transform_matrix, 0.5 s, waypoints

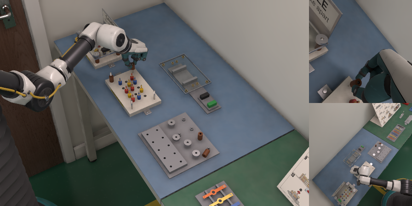R 619 -239 61, 0 0 -100, 99 -14 0, 3, tips 16 33 124, 17 58 125, 6 45 63, -10 43 56, -22 42 50. Base. Camera -352 -929 1145, 58 36 -74, 52 -85 -1
matrix: 0.143 0.990 0.004 0.619 0.990 -0.143 0.000 -0.239 0.001 0.004 -1.000 0.061; gripper: 0.003; thumb: 0.016 0.033 0.124; index: 0.017 0.058 0.125; middle: 0.006 0.045 0.063; ring: -0.010 0.043 0.056; little: -0.022 0.042 0.050
base: 0.000 0.000 0.000

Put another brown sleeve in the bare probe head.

matrix: 0.143 0.990 0.004 0.618 0.990 -0.143 0.000 -0.239 0.001 0.004 -1.000 0.047; gripper: 0.000; thumb: 0.016 0.044 0.121; index: 0.018 0.048 0.122; middle: 0.006 0.045 0.064; ring: -0.010 0.043 0.055; little: -0.021 0.040 0.052
